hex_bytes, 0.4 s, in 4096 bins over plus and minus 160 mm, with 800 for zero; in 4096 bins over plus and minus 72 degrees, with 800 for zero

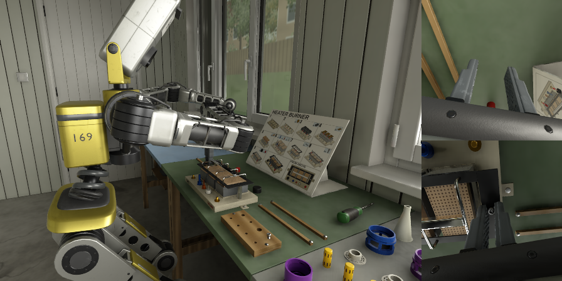R -9 316 969, -1 100 1, -53 -1 85, 9. L 91 317 1180, 0 100 0, 100 0 1, 36. Base. Camera 398, 0 23 97, 100 1 0

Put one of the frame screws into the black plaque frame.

8097FA8037F9804D7DFFF800800800800800800AB8800800800
